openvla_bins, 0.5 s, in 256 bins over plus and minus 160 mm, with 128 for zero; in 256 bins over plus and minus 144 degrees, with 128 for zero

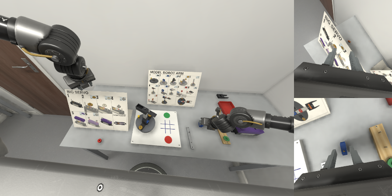R 413 176 711, 9 22 97, 98 15 -12, 41. L -337 -66 539, -32 26 91, 77 -49 41, 41. Base. Head 5 50. Camera 727, 0 -64 -77

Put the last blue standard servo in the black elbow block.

130 136 145 128 128 128 95 128 128 128 128 128 128 96 128 128 128 128 128
